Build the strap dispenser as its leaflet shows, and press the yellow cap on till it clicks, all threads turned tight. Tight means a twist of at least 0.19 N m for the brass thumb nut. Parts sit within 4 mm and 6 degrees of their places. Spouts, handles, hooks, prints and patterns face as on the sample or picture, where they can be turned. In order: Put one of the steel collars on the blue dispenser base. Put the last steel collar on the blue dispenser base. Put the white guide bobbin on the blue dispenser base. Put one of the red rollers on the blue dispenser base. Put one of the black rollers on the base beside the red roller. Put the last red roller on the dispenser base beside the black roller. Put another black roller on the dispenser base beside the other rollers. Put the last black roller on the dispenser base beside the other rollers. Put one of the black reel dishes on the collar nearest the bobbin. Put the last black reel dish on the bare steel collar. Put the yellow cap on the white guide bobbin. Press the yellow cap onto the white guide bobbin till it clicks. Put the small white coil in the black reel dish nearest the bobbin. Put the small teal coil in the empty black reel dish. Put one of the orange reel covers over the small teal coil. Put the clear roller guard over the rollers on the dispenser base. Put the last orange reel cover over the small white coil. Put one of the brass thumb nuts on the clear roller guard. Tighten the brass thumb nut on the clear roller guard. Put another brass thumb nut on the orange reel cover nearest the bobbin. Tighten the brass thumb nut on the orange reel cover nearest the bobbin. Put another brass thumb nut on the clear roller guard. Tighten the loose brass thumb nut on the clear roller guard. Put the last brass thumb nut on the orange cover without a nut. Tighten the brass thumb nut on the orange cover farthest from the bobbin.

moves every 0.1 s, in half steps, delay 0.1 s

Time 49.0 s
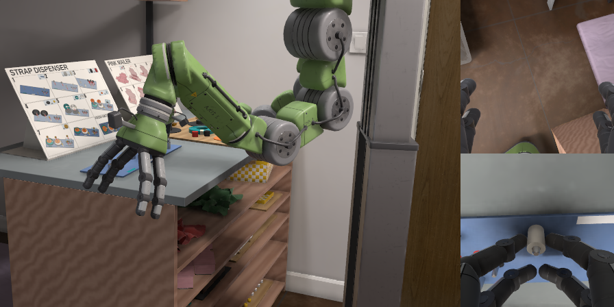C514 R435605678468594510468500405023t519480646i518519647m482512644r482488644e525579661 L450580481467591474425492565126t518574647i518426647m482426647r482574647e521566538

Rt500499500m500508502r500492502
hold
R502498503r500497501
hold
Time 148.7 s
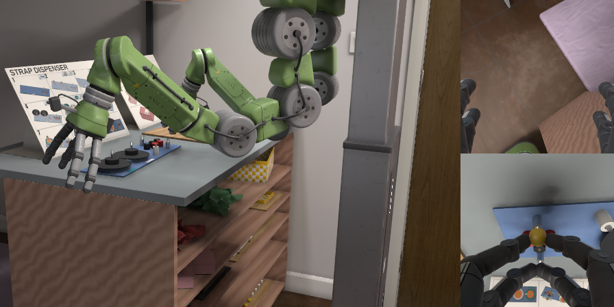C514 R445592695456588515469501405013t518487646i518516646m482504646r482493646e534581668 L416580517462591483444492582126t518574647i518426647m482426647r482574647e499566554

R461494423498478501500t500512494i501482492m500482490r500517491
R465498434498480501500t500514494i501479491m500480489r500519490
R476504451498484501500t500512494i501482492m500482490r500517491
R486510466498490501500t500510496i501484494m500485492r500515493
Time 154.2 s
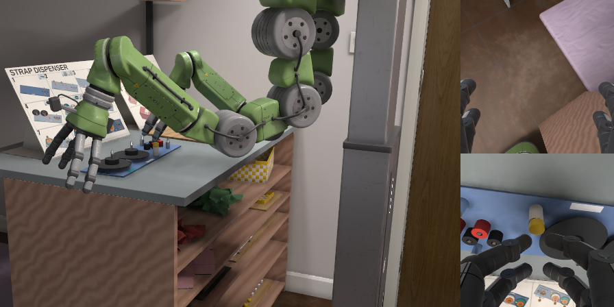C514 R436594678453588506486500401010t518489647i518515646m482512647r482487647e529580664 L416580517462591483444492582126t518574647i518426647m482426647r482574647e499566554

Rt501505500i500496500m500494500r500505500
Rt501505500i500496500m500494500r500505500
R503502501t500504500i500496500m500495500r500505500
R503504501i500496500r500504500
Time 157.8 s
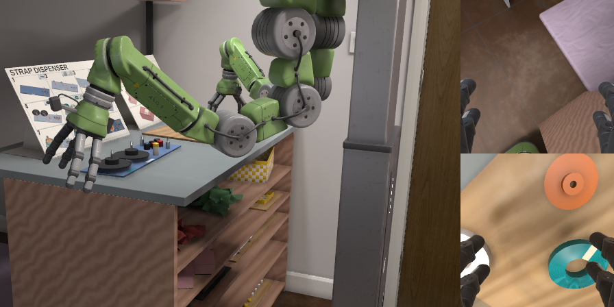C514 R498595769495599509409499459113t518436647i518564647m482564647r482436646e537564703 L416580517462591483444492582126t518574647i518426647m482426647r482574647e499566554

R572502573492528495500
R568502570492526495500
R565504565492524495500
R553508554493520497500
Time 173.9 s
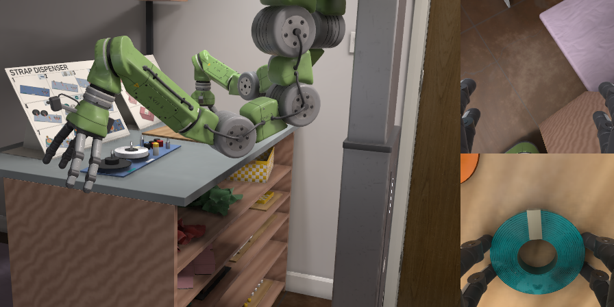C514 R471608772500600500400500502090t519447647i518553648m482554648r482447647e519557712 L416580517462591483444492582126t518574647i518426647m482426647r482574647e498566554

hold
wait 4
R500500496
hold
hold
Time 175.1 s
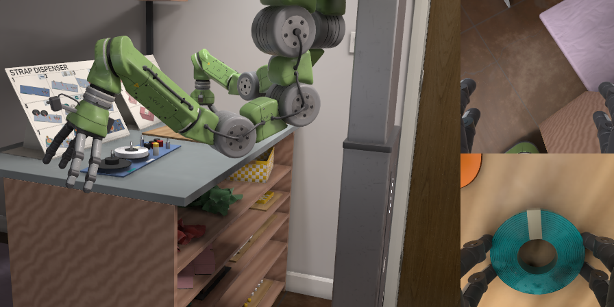C514 R470604770500600500400500498090t519447647i518553648m482554648r482448648e519557711 L416580517462591483444492582126t518574647i518426647m482426647r482574647e498566554

R487472446500470500500
R482480438500466500500
R480488435500464500500
R480492435499462498500
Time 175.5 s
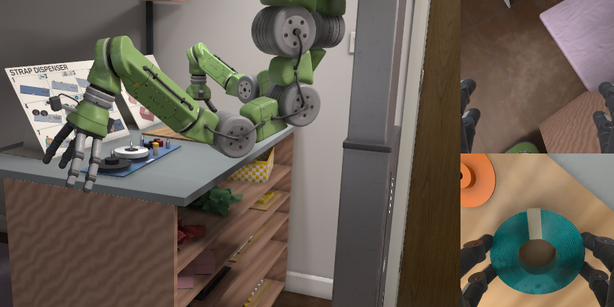C514 R466600757499600501404500473090t519447647i518553648m482554648r482448648e518560704 L416580517462591483444492582126t518574647i518426647m482426647r482574647e498566554

R481492436497462499500
R482492438498464501500
R482494438500464500500
R481492436499464498500
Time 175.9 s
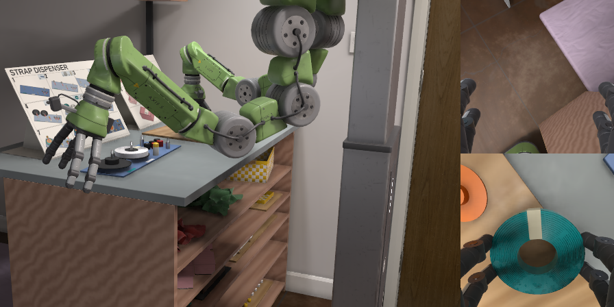C514 R461599744499600500415500447090t519447647i518553648m482554648r482448648e517562697 L416580517462591483444492582126t518574647i518426647m482426647r482574647e498566554

R481492436499464498500
R481492436498464501500
R481492436498464501500
R481492436500464500500
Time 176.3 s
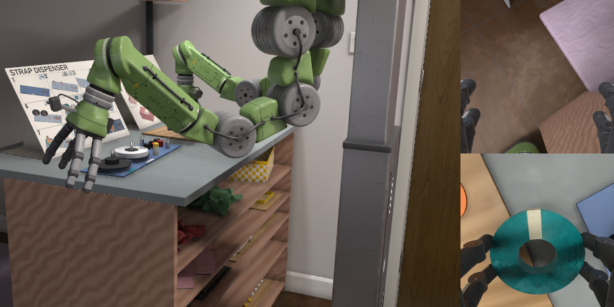C514 R456597730500600500433500426090t519447647i518553648m482554648r482448648e517561690 L416580517462591483444492582126t518574647i518426647m482426647r482574647e498566554

R482494438500462500500
R482494438500462500500
R481492436498464501500
R481492436497464499500
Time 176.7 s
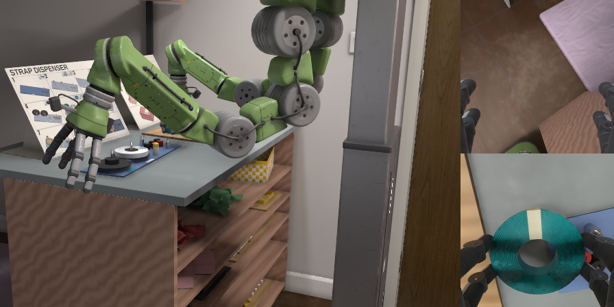C514 R451596716500600500457500410090t519447647i518553648m482554648r482448648e516561683 L416580517462591483444492582126t518574647i518426647m482426647r482574647e498566554

R482492438499464498500
R482492438500464500500
R481492436498464501500
R481492436498464501500
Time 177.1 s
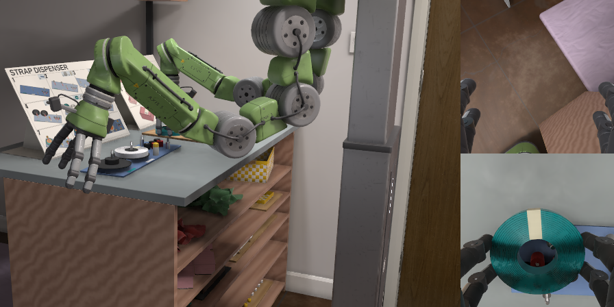C514 R446595702500600500483500401090t519447647i518553648m482554648r482448648e514559677 L416580517462591483444492582126t518574647i518426647m482426647r482574647e498566554

R482492438500464500500
R482492438500462500500
R480492439498462501500
R480492439498464501500
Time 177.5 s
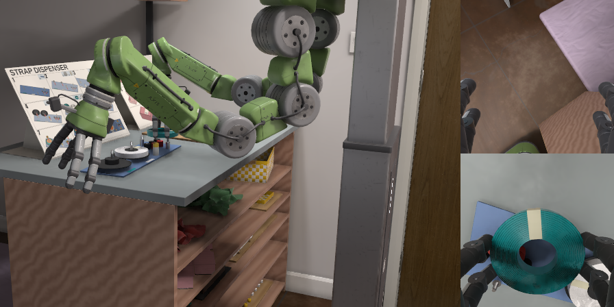C514 R441593688500600500512500401090t519447647i518553648m482554648r482448648e512557671 L416580517462591483444492582126t518574647i518426647m482426647r482574647e498566554

R480492439500464500500
R479492440500464500500
R477492441498464501500
R476492440498464501500
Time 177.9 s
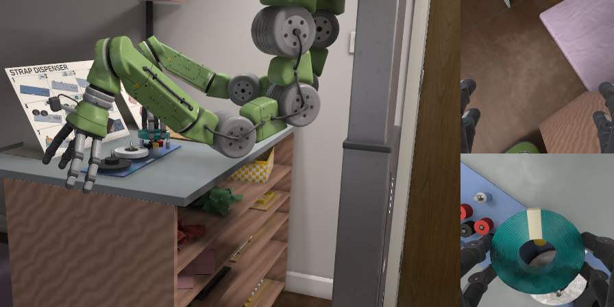C514 R436592675501600500539499408090t519447647i518553648m482554648r482448648e508554666 L416580517462591483444492582126t518574647i518426647m482426647r482574647e498566554

R476492440500464500500
R474492441500464500500
R472492442499464503500
R472492442499464503500
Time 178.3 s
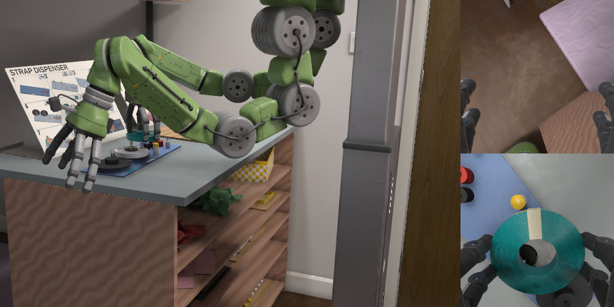C514 R429591661501600500563500422090t519447647i518553648m482554648r482448648e502551660 L416580517462591483444492582126t518574647i518426647m482426647r482574647e498566554

R471492443498464501500
R467490445498464501500
R466492446498462501500
R465492444499462503500
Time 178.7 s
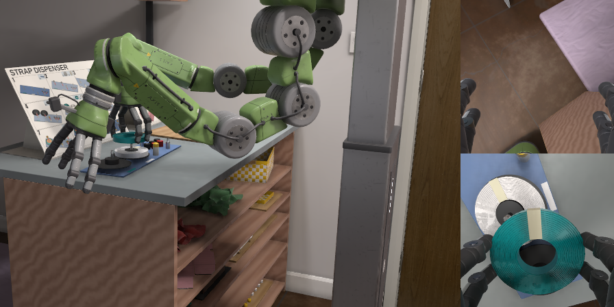C514 R421590649501600500582499443090t519447647i518553648m482554648r482448648e495546654 L416580517462591483444492582126t518574647i518426647m482426647r482574647e498566554

R466492446499464503500
R471500450500468500500
R476510458500472500500
R485528476499484503500
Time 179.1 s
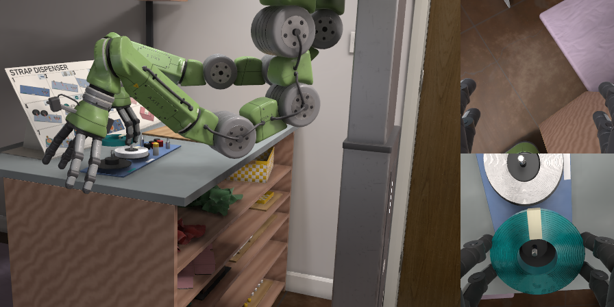C514 R414590637502600500594498466090t519447647i518553648m482554648r482448648e488539649 L416580517462591483444492582126t518574647i518426647m482426647r482574647e499566554

R495542492499494503500
R501542502
R504530502
R504514502
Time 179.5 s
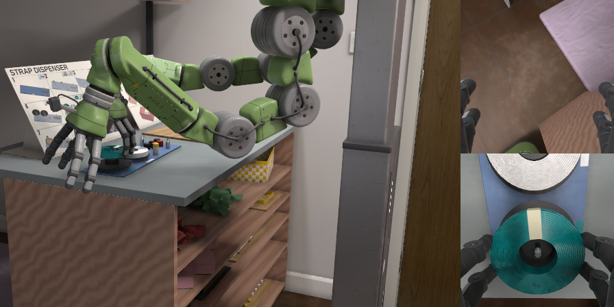C514 R412599636501600500595499468090t519447647i518553648m482554648r482448648e488542648 L416580517462591483444492582126t518574647i518426647m482426647r482574647e499566554

hold
R503498501
Re503470501
Re501472502 Le497502499
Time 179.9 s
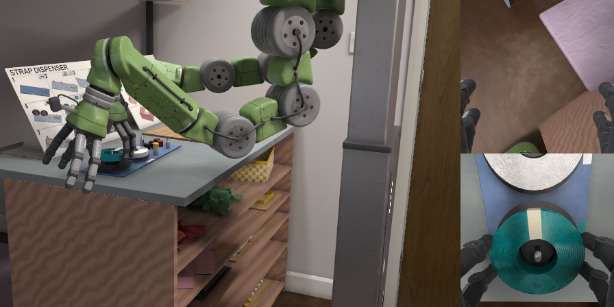C514 R412599636501600500595499468090t519447647i518553648m482554648r482448648e488541648 L416580517462591483444492582126t518574647i518426647m482426647r482574647e498566554

hold
hold
hold
R504500502
R504502502
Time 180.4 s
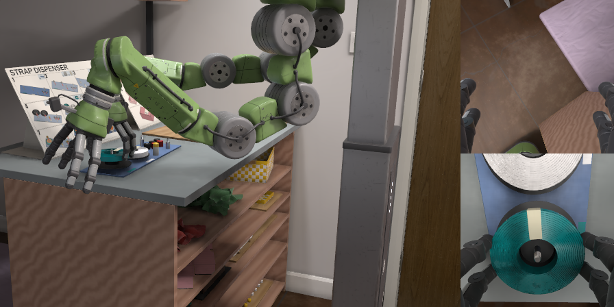C514 R412599636501600500595499468090t519447647i518553648m482554648r482448648e489540648 L416580517462591483444492582126t518574647i518426647m482426647r482574647e498566554

R504502502
R504502502
R504506502
R504508502
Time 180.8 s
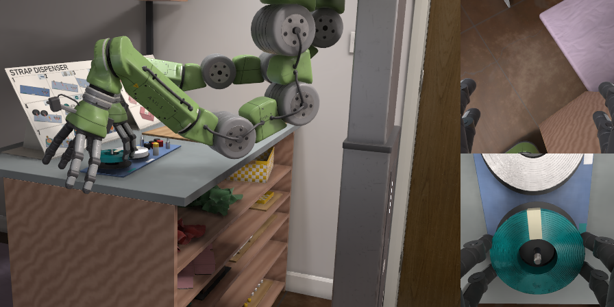C514 R413601636501600500595499468090t519447647i518553648m482554648r482448648e489540648 L416580517462591483444492582126t518574647i518426647m482426647r482574647e498566554

R503508501
R503508501
R503508501
R504506502t500511500i501484500m501484500r501516500
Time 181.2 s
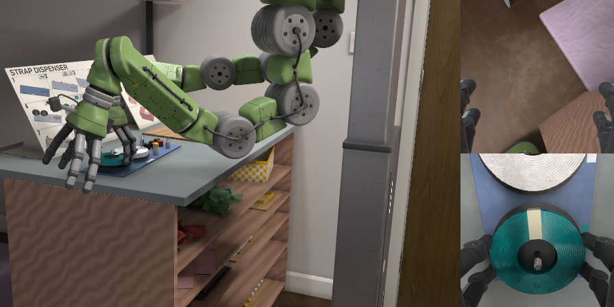C514 R413603636501600500595499468090t519447647i518553648m482554648r482448648e489541648 L416580517462591483444492582126t518574647i518426647m482426647r482574647e498566554

R504504502t500504500i500495500m500495500r500505500
Rt500499500i500501500m500501500r500499500
Rt500499500i500501500m500501500r500499500
Rt500498500i500501500m500501500r500498500
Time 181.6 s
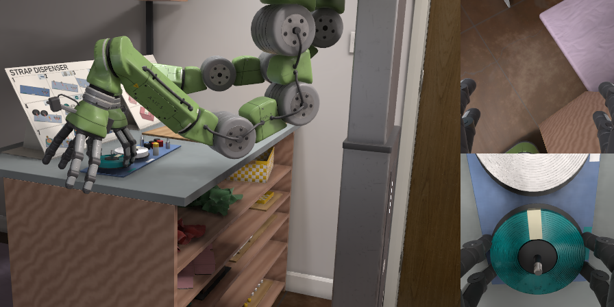C514 R413604636501600500595499468095t519445647i518555647m482556647r482445647e489541648 L416580517462591483444492582126t518574647i518426647m482426647r482574647e498566554

Rt500498500i500502500m500502500r500498500
Rt500493500i500506500m500506500r500494500
Ri500507500m500507500r500494500
Ri500504499m500504499
Rm500501499r500498499
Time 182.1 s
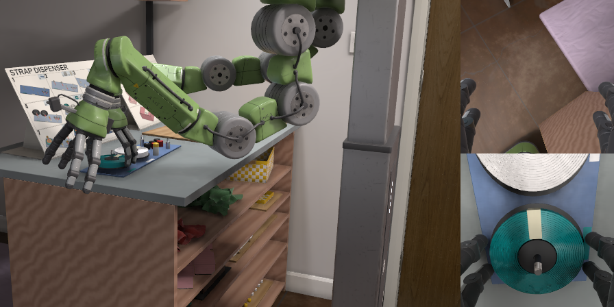C514 R413604636501600500595499468107t519438647i518561647m482562647r482439647e489541648 L416580517462591483444492582126t518574647i518426647m482426647r482574647e498566554

hold
hold
R505498504r500499500
hold
hold
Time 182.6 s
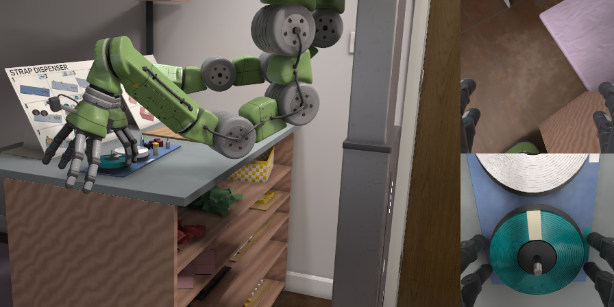C514 R413604637501600500595499468107t519438647i518561647m482562647r482438647e489542648 L416580517462591483444492582126t518574647i518426647m482426647r482574647e498566554

hold
R504482500
R506460501t500503500i500497500m500497500r500502500
R509436511498504501500t500509500i500492500m500492500r500508500
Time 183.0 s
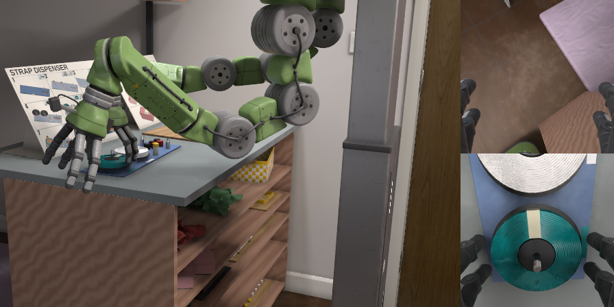C514 R413600637501600500595500468106t519438647i518561647m482561647r482438647e489541648 L416580517462591483444492582126t518574647i518426647m482426647r482574647e498566554

R518426524498510501500t500512500i500488500m500488500r500511500
R534442550497520502500i500488500m500488500r500511500
R548470571494530502500t500506500i500488500m500488500r500512500
R555490583494534502500t500504500i500488500m500488500r500512500
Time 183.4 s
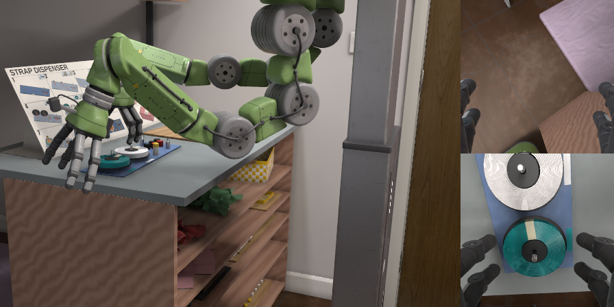C514 R419589646498600497589500455080t519450647i518547647m482547647r482452647e496542654 L416580517462591483444492582126t518574647i518426647m482426647r482574647e498566554

R556496585494534502500t500505500i500488500m500488500r500512500
R555498583494534502500t500507500i500488500m500488500r500512500
R555500583495536503500t500508500i500488500m500488500r500512500
R557500582495536503500t500508500i500495500m500495500r500511500
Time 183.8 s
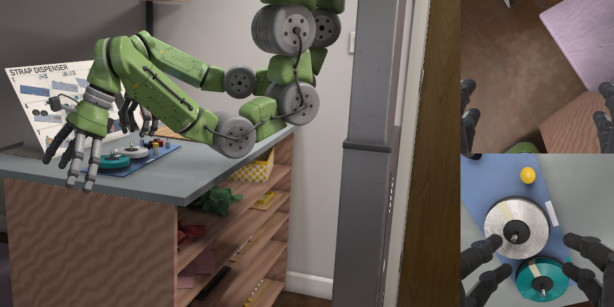C514 R431588664494600493574500433058t519458647i518532647m482533647r482466647e508550663 L416580517462591483444492582126t518574647i518426647m482426647r482574647e498566554

R558500584495534503500t500511500i500495500m500495500r500505500
R556500585496534505500t500512500i500496500m500496500r500504500
R556500585496534505500t500502499i500494499m500494499r500505499
R558498584496534505500t500506498i500487497m500486497r500513497
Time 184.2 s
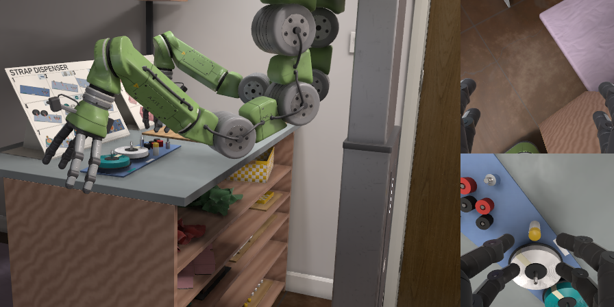C514 R443588681487599492555500416041t519470647i518527647m482527647r482473647e520556670 L416580517462591483444492582126t518574647i518426647m482426647r482574647e498566554

R558498584496536505500t500502500i500499500m500499500r500502500
R558500584496536505500t500509498i500493498m500493498r500507498
R557500582499534506500t500502500i500506501m500506501r500494501
R558500584499534506500t500500501i500505501m500505501
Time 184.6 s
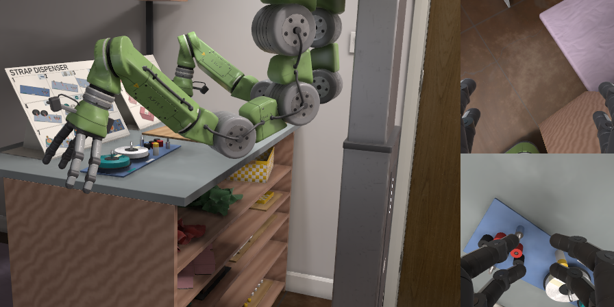C514 R456587699480598494531500405029t519476645i518520645m482520645r482480645e530561674 L416580517462591483444492582126t518574647i518426647m482426647r482574647e498566554

R560500583499534506500
R559500581500534507500
R559498581500534507500
R559498581500534507500
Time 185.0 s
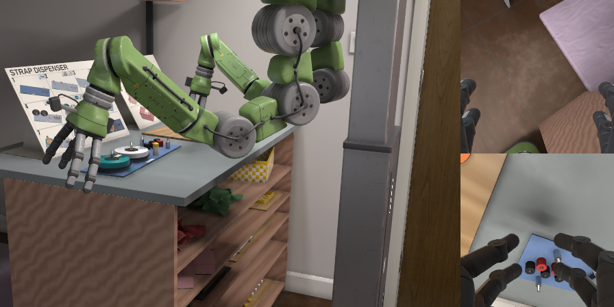C514 R468587717474596498505500400036t519473647i518526646m482526646r482474646e538565677 L416580517462591483444492582126t518574647i518426647m482426647r482574647e498566554

R559498581502534506500
R559500581502536506500
R559500578502534506500
R553502573503530505500
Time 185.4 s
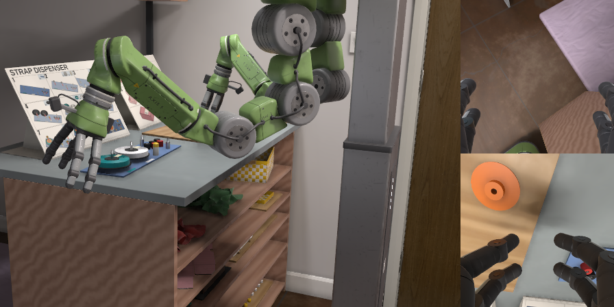C514 R481587735469595506479500402036t519473647i518526646m482526646r482474646e543568681 L416580517462591483444492582126t518574647i518426647m482426647r482574647e498566554

R547508563503528505500
R531520542502520503500
R518532521501510502500
R508532509
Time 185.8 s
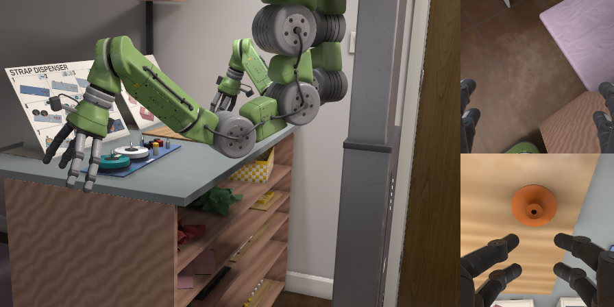C514 R489592745468594512465500406036t519473647i518526646m482526646r482474646e546572682 L416580517462591483444492582126t518574647i518426647m482426647r482574647e498566554

R504524502
R502514499
hold
hold
